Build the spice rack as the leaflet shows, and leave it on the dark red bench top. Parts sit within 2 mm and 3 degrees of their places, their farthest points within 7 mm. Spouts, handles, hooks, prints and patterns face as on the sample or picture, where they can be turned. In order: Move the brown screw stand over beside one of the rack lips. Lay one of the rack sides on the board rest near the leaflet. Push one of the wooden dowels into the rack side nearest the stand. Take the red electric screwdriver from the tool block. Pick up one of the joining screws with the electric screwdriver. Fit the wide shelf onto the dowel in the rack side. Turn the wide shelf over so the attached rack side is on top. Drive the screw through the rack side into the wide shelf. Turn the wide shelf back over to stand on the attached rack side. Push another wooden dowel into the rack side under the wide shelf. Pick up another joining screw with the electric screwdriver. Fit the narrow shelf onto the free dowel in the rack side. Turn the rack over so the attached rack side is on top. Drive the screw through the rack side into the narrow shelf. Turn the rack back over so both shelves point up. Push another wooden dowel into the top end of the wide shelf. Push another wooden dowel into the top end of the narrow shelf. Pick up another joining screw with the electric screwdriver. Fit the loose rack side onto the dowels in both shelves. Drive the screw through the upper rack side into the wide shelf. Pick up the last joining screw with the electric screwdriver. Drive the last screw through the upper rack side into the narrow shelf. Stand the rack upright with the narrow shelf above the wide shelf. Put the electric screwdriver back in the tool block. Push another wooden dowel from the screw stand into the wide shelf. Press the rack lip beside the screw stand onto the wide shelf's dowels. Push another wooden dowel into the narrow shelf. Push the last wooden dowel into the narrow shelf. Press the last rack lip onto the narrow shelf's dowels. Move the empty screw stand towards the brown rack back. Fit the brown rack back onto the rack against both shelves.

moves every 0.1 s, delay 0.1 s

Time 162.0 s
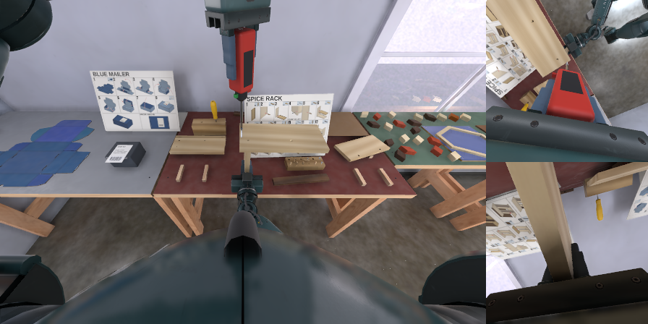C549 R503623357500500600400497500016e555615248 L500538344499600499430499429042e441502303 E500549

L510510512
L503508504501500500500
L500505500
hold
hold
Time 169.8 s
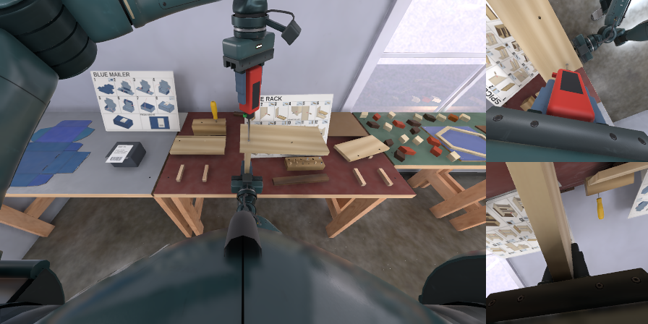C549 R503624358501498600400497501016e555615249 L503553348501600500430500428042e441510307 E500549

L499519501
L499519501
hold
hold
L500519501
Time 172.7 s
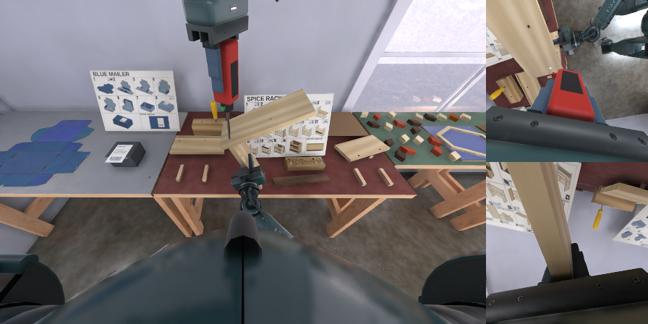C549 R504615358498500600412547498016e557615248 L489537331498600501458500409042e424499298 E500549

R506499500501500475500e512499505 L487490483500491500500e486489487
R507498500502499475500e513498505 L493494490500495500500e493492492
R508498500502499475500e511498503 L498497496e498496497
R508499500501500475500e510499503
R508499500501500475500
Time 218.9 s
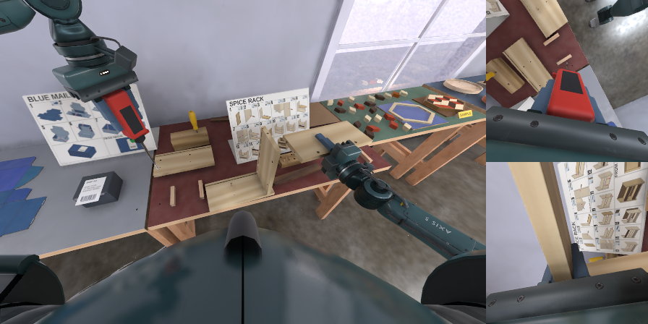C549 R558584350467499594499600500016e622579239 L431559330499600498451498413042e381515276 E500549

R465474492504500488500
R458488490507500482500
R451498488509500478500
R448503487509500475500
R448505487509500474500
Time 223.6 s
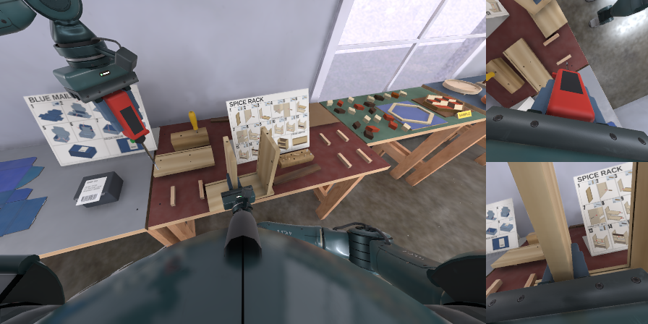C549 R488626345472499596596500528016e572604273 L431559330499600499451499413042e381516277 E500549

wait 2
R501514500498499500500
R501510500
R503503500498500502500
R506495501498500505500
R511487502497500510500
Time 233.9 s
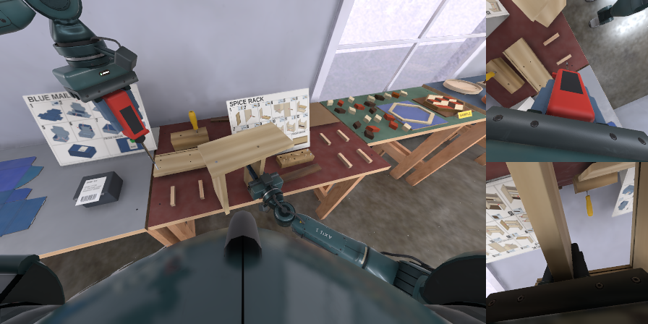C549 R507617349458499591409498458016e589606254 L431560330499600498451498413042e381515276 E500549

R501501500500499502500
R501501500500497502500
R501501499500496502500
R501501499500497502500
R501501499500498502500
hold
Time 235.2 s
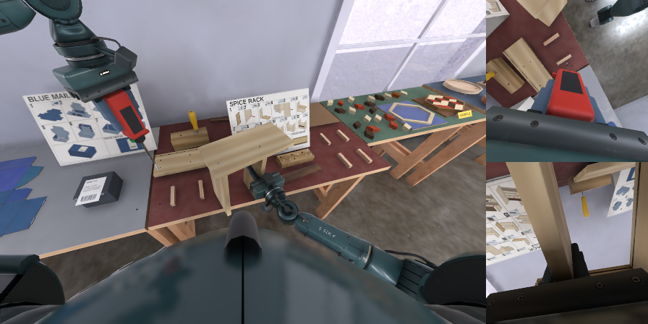C549 R507617349453498588412498453016e591605254 L431560330499600498451498413042e381515276 E500549

L526502484500498500500
L533502478500497500500
L537503475500496500500
L538503475500496500500
L540503475500497500500e514488511
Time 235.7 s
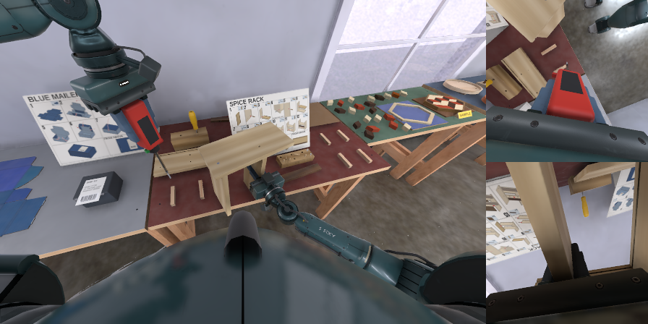C549 R507617349453498588412498453016e591605254 L445561321499600499455499411042e384514279 E500549

L539503475500497500500e518486512
L539503475500496500500e520487514
L539503477500496499500e523487515
L538503485500496499500
L538503493500495500500
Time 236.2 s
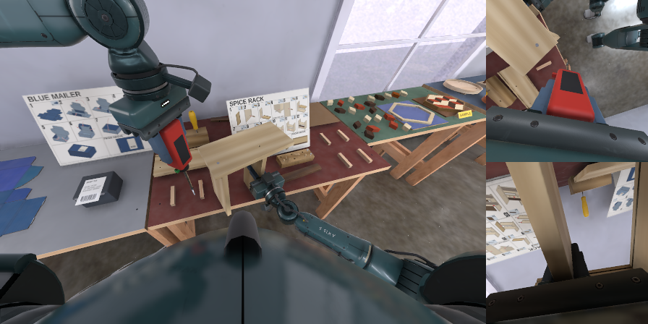C549 R507616349453498588412498453016e591605254 L468563307500600500461500408042e397505288 E500549

L538502503500493500500
L537502509500493500500
L536502512500493499500
L533502513500493499500
L526501513500494500500
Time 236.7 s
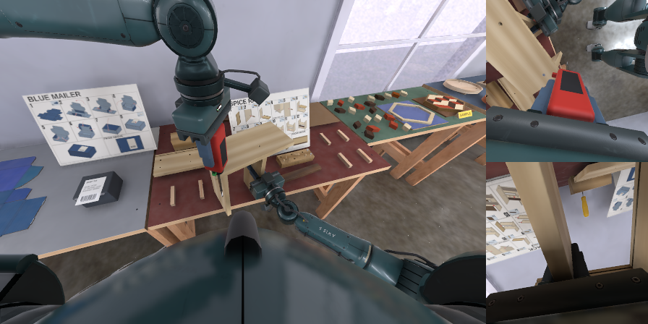C549 R507616349453498588412498453016e591605254 L486564309499600500472500404042e413502296 E500549

L517500512500496500500
L506500511
L499500510
L497499506
L498499503
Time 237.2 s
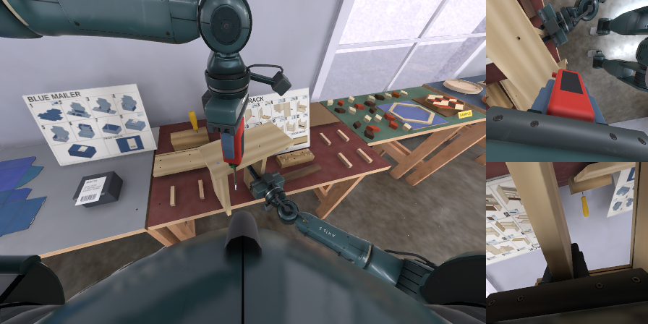C549 R507616349453498588412498453016e591605254 L493565315500600500478499402042e420503300 E500549

hold
hold
hold
hold
hold
hold
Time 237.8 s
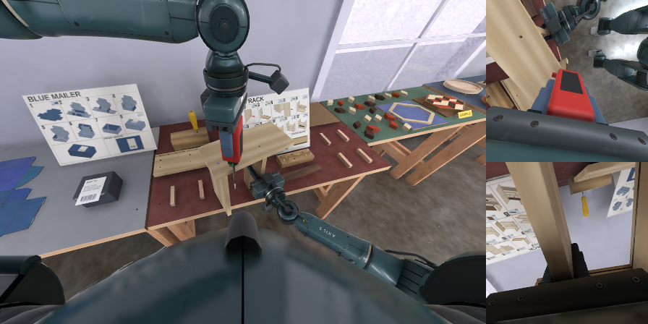C549 R507616349453498588412498453016e592605254 L493565316500600500478500402042e420503300 E500549

hold
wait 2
L500500502
L499500503
L498500504e500498499
L497500504e499497498
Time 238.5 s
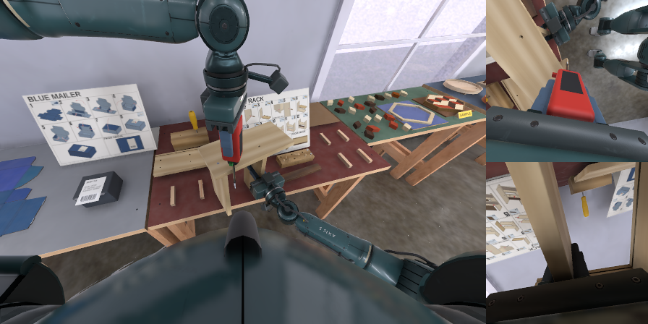C549 R507616349453498588412498453016e591605254 L493565316500600500478500402042e420503300 E500549

L497500504
L497499503
L497499503
L497499503
hold
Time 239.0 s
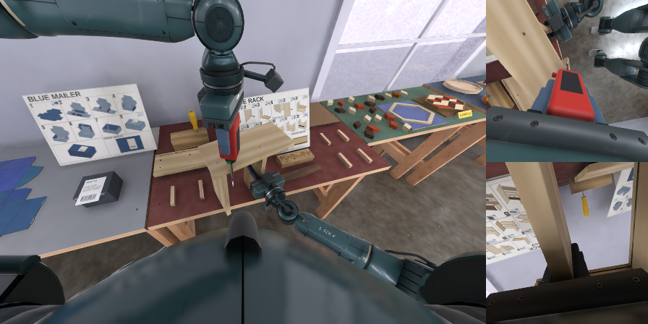C549 R508616349453498588412498453016e591605254 L491565318500600499478499402042e419503299 E500549

hold
hold
hold
hold
hold
hold
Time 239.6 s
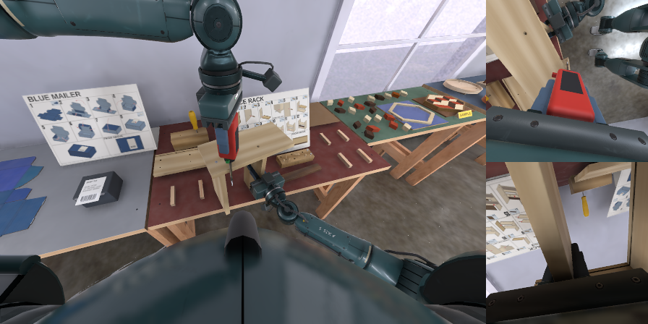C549 R507616349453498588412499453016e591605254 L490565319500600500478499402042e418503299 E500549

hold
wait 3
L501498498
L502496495
L502489493500501500500
L502481493500502500500
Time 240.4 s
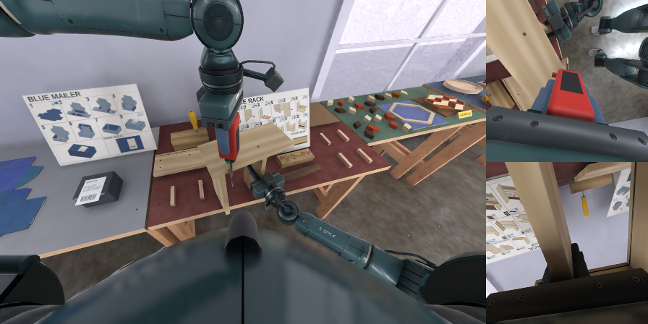C549 R508616349453498588412499453016e592605254 L491564317500600500478500403042e419503299 E500549

L502471496500504500500
L502465498500505500500
L502462499500505500500
L503463501500506500500
L507470509500506500500
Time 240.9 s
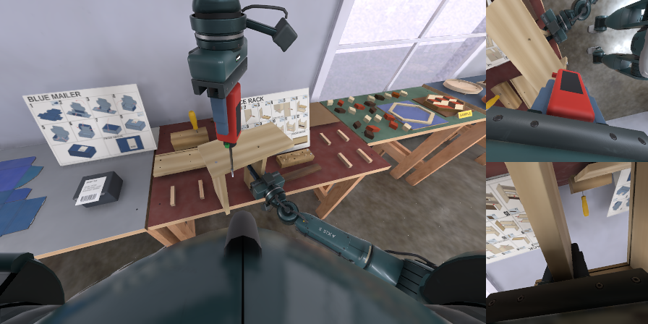C549 R508616349453498588412499453016e592605254 L492547315500600500470500405042e419497296 E500549

L513479518500506500500
L520489527500506500500e528498507
L524495533500507500500e534502509
L526497536500507500500e538505510
L526498535501506500500
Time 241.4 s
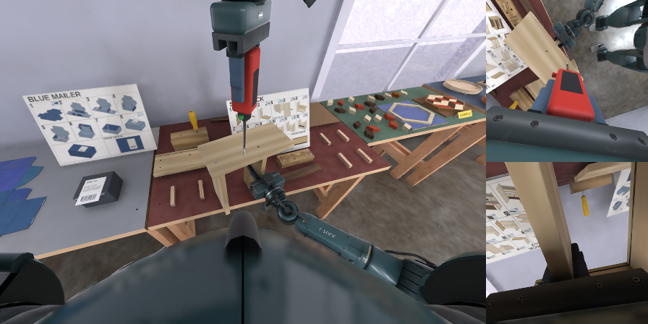C549 R507616349453498588412499453016e591605254 L501539328499600499459499409042e431496298 E500549

L523500531501506500500
L519502526501505500500
L512505517500503500500
L505507509
L501505503
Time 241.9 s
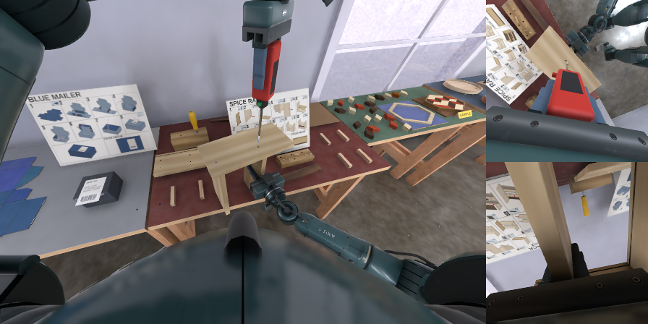C549 R507617349453497588412499453016e591605254 L511541341499600499451498413042e449500302 E500549

L500502501
hold
hold
hold
hold
hold
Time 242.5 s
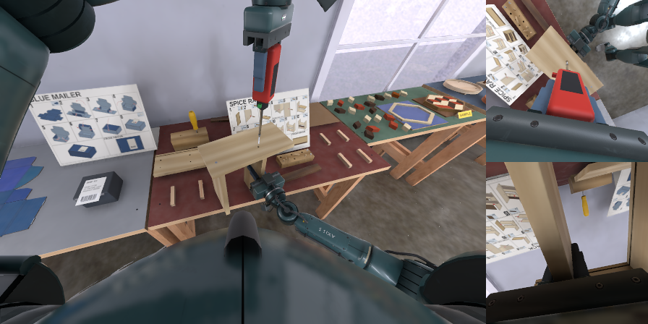C549 R508617349453497588412499453016e591605254 L511542341499600499451499413042e449501302 E500549

hold
hold
hold
hold
hold
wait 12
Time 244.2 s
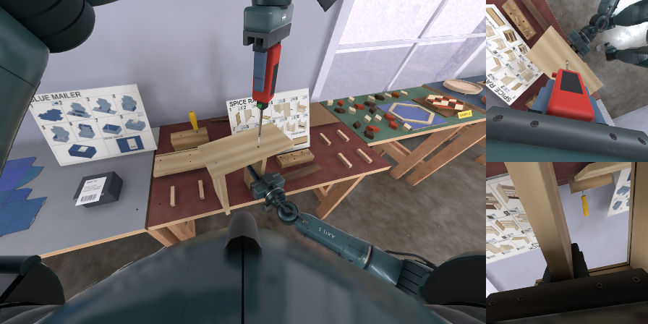C549 R508617349453497588412499453016e591605254 L511542341499600499451499413042e449501302 E500549

hold
hold
hold
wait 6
R500500500
R500499500
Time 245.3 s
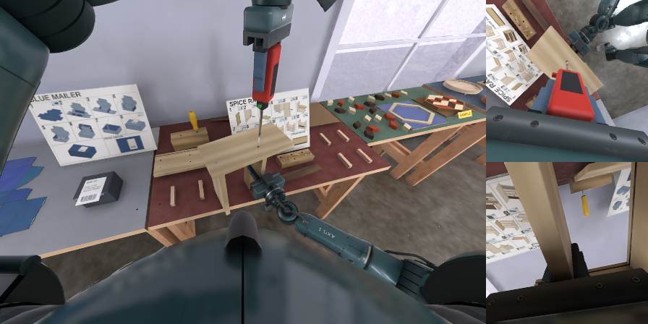C549 R508617349453497588412499453016e591605254 L511542341499600499451499413042e449501302 E500549

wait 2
L500501499
L500502499
L500504499
L500506499
R499498500498499502500 L500506499
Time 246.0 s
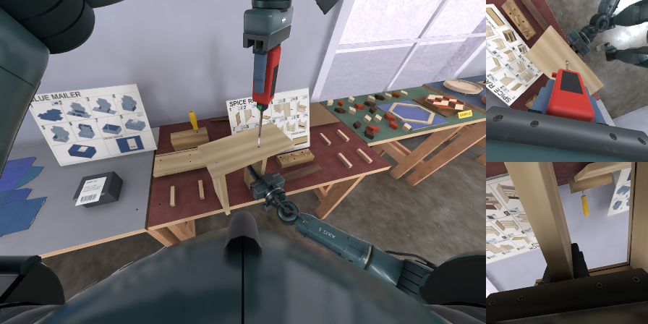C549 R508617349453497588412499453016e591605254 L511543341499600499451499413042e449502302 E500549

L500505500
L500504500501500500500
L500504499
hold
hold
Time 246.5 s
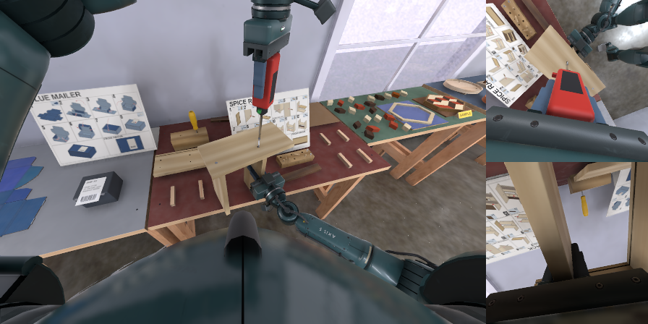C549 R507617349452497588412499452016e592605254 L511546341499600500451500413042e447503303 E500549

L500500500
hold
hold
hold
L500502499
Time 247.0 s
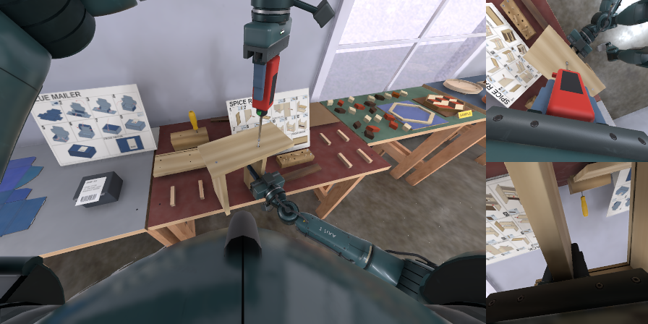C549 R507616349452498588412498452016e592604254 L511547341499600500451499413042e447503303 E500549

L500504499
L500506500
L500506500
L500506499
L500506499
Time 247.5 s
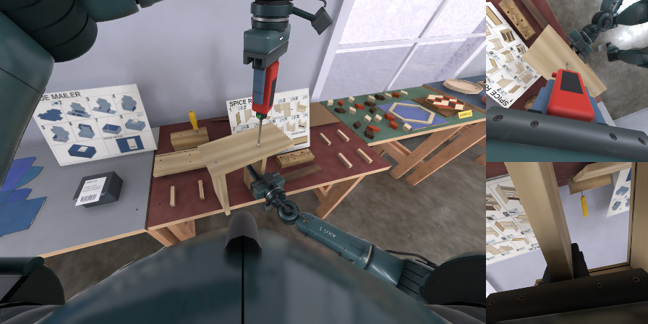C549 R507616349452498588412498452016e592604254 L511550341499600500451499413042e447504304 E500549

L500507499
L500509500
L500511500
L499512500
hold
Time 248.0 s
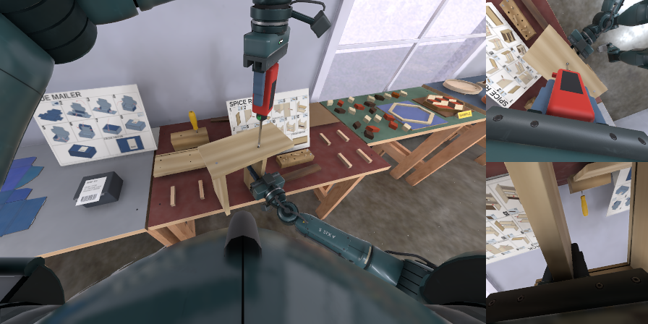C549 R507617349453497588412498453016e591605254 L511550341500600501452500413042e446505304 E500549

hold
L500512500
hold
L500512501
L500512501
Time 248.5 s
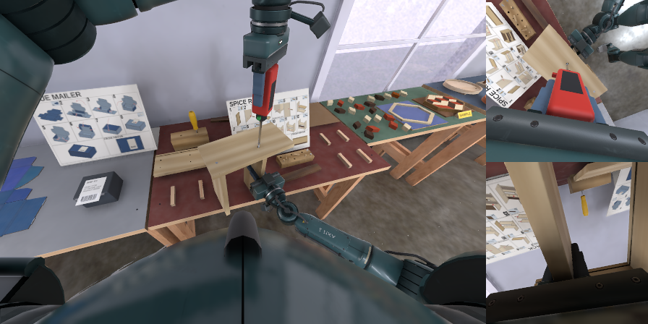C549 R507617349453497588412498453016e591605254 L511550341500600501452500412042e446505304 E500549

hold
L500512500
hold
L500512500
hold
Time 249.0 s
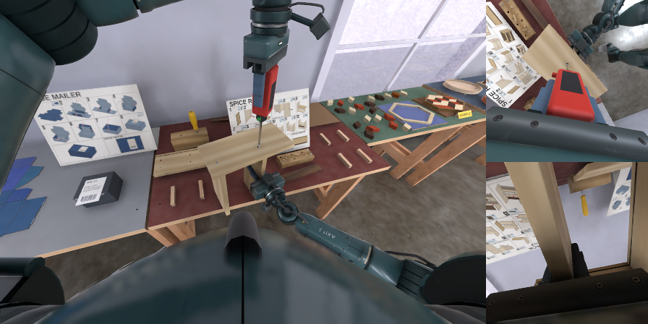C549 R507617349453497588412498453016e591605254 L511551341500600500452500412042e446505304 E500549

L499512500
L499512500
hold
L500512501
L500513501
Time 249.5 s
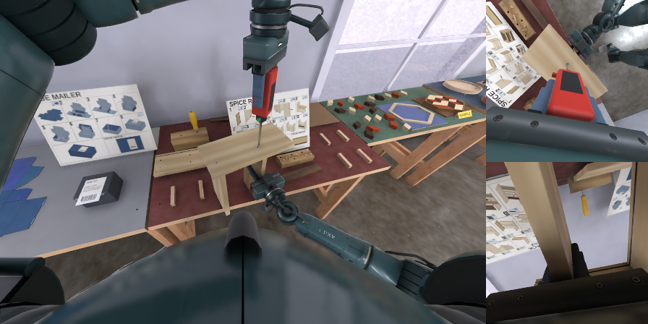C549 R507617349453497588412498453016e591605254 L511551341500600500452500412042e446505304 E500549

hold
hold
hold
hold
L500512500
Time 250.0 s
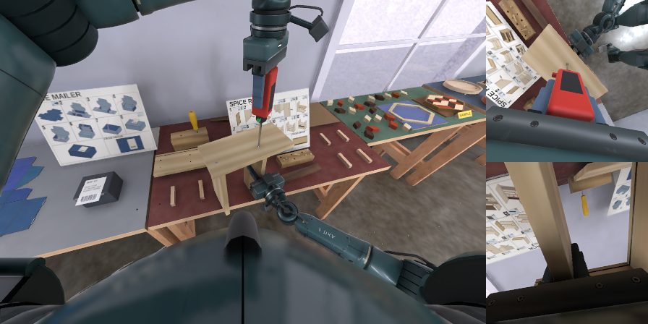C549 R507617349453497588412498453016e591605254 L511551341500600500452500412042e446505304 E500549

hold
L500512500
hold
L499512500
hold
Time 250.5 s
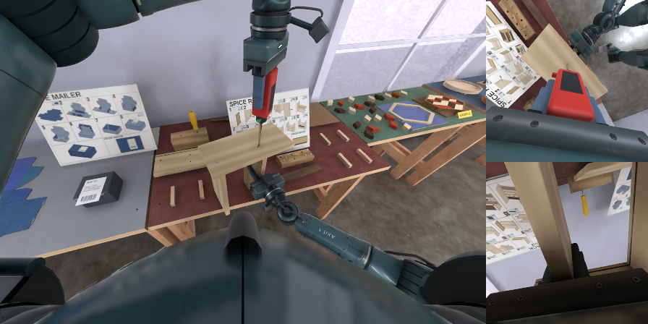C549 R507617349453497588412498453016e591605254 L511552341500600500452500412042e446506305 E500549

L499512500
L500513500
hold
hold
hold
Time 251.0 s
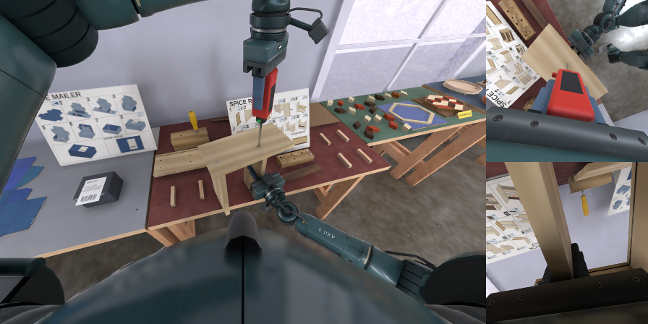C549 R507617349453497588412498453016e591605254 L511552341500600500452500412042e446506305 E500549

hold
hold
L499512500
hold
L499512500
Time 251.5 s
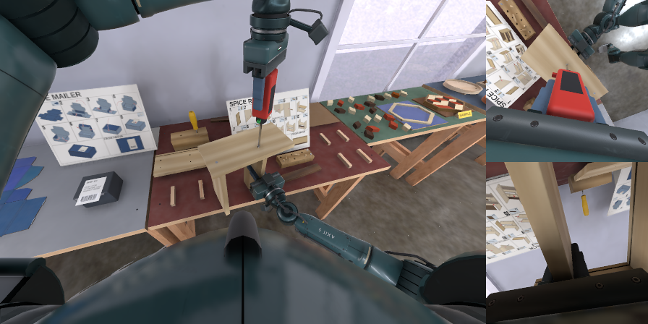C549 R507617349453497588412498453016e591605254 L511552341500600500452500412042e445506305 E500549

L500512500499502501500
hold
hold
hold
hold
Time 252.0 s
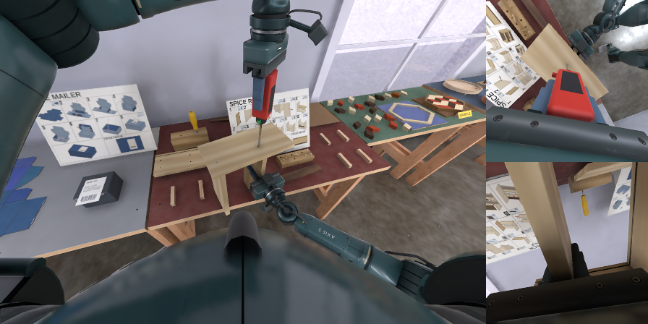C549 R507617349453497588412498453016e591605254 L511553341500600500452500412042e446506305 E500549

hold
hold
L500514500
L499516500
L499517500
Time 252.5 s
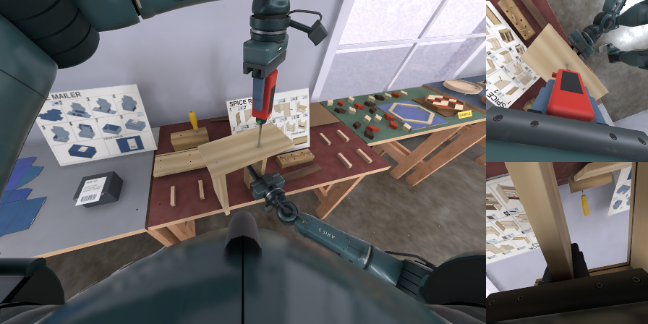C549 R508617349453497588412498453016e591605254 L511553341500600500452500412042e446506305 E500549

L499518500
L500518500
L500519500
hold
hold
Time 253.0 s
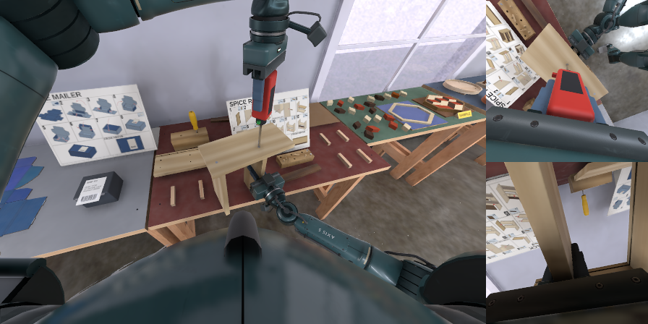C549 R508617349454497588412498453016e591605254 L511553341500600500452500412042e445506305 E500549

hold
hold
L500518501
L500519501
hold
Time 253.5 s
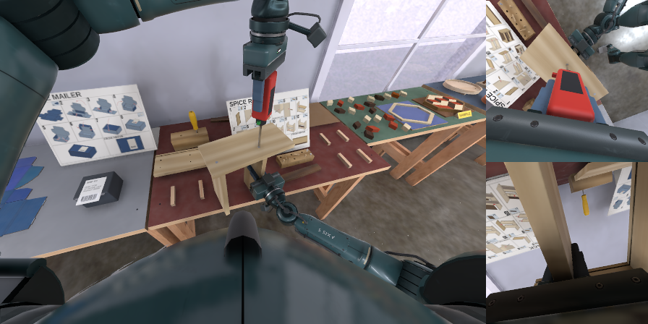C549 R508617349454497589411498454016e591605254 L511554341500600500453500412042e445507305 E500549

L499519500
hold
hold
L500519501
hold
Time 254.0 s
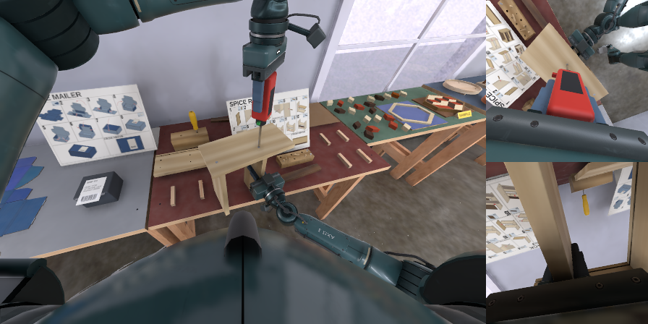C549 R508617349454497589411498454016e591605254 L511554341500600500453500412042e445507305 E500549

L500520501
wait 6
L499516500
L499511500
R499496502 L500501501
R499491501498498500500e508494507 L501490499
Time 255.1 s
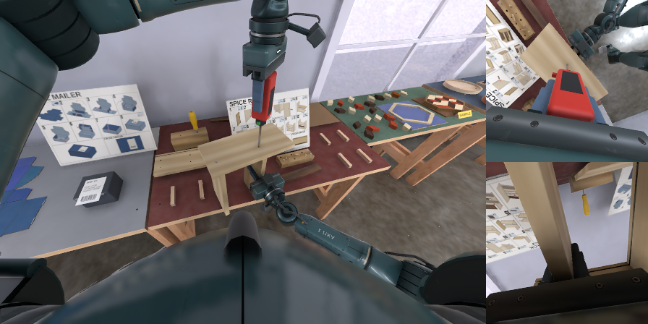C549 R508616349454497589411498454016e591605254 L511554341500600500453500412042e445507305 E500549

R500483501500499498500 L502479491
R500475500503500495500 L505473481
R499469499506501489500 L507472471
R498465499510501484500 L510474461
R497468499511500481500 L511476457e499480488
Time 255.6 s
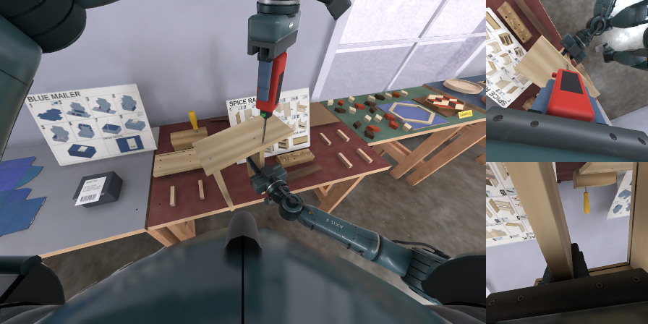C549 R507606349454500589412515454016e596601258 L513542332499600500451499413042e446501302 E500549

R496473498511500480500 L511478457e500481488
R496479498512501480500 L508482465e501485490
R494484499512501480500 L506488476
R494490499511501480500e499491515 L503493489
R494495499511501480500e498492514 L501497496
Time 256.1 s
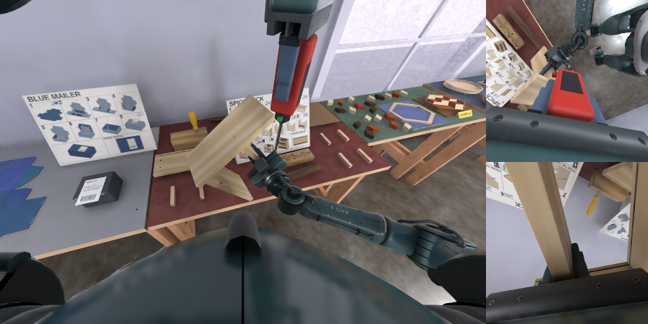C549 R505595348455501589429561464016e599593269 L518533315499600500451500413042e447493297 E500549

R494499498511501480500
R493502497511501480500
R492501497510501480500
R492501498510501479500
R492499498510501479500
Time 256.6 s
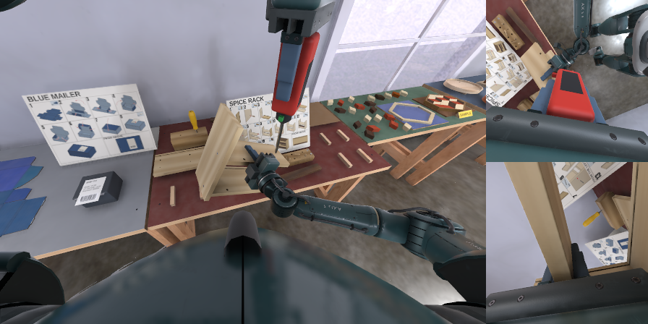C549 R501596347458501591466593483016e596590276 L518532314499600500451499413042e447493297 E500549

R491499497510501479500e493494513
R491497497510501479500
R491497498510501478500
R491498497510500479500
R492498497510500478500
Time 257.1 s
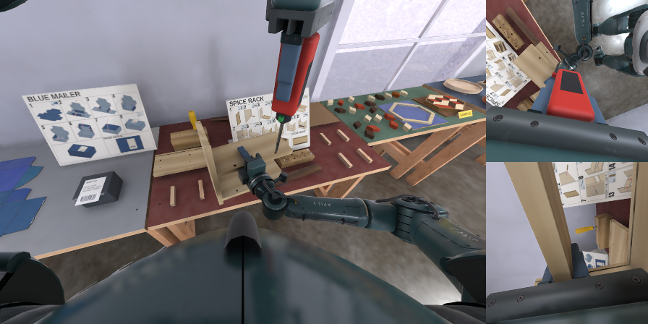C549 R497597346461503592506600500016e593587282 L518533314499600500451499413042e447493297 E500549

R492498498510501478500
R492497498510501478500e489492514
R492498498510501477500e489491514
R492498498509501477500
R493501497509501477500
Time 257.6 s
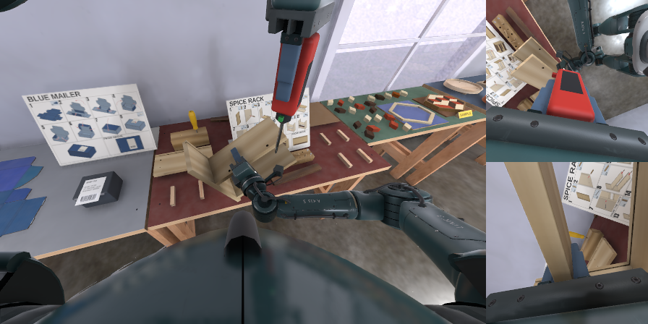C549 R492597345464504593553583517016e586584289 L518533314499600500451499413042e447493297 E500549

R493503498509501476500
R494507498509501476500
R495511498510501476500
R496516498509501476500e487497507
R496520499509501475500
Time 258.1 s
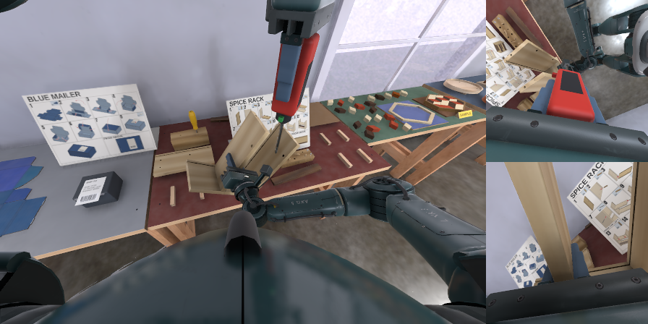C549 R489602344468504595582552525016e581583292 L518533314499600500451499413042e447493297 E500549

R497527498508501475500
R498532498508501475500
R499534498507501478500
R499531499506500483500
R500525499503500489500
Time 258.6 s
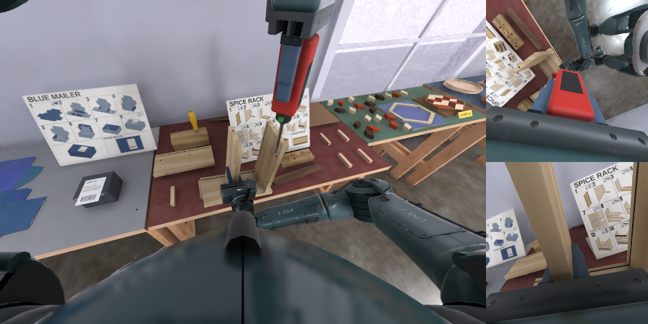C549 R488619344472504596596510528016e573585293 L518533314499600500451499413042e447493297 E500549

R501516499
R500510499501501497500e494502500 L500499499
R500507499
R500506499
R501505500
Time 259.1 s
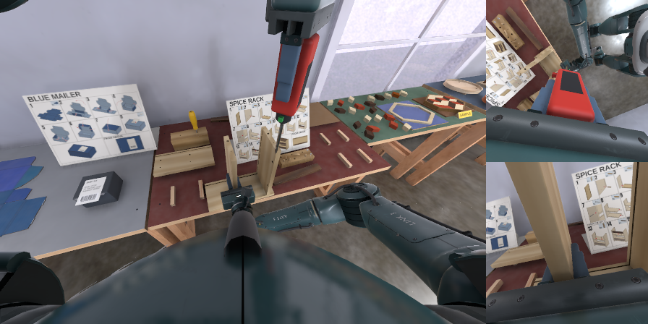C549 R488626344473502596596501527016e568588292 L518533314499600500451499413042e447493297 E500549

hold
hold
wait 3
R501503499498499501500
R500502499
R500501499497499501500
